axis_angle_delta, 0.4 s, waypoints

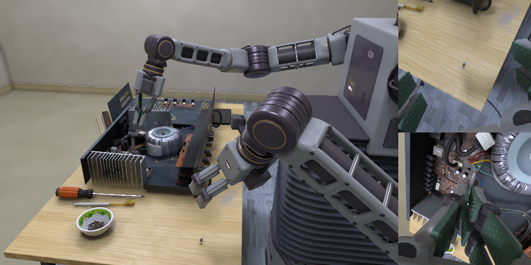R 748 30 154, 25 28 -93, -96 -3 -27, 4. L 464 391 183, 35 -42 -84, -77 -64 1, 112. Camera 445 903 558, 12 -89 -45, -99 -13 0

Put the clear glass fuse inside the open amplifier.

right position: 5.2 -1.6 -3.3; rotation: -0.56 0.52 -0.65 2.6; gripper: 0.0
left position: 0.0 0.0 0.0
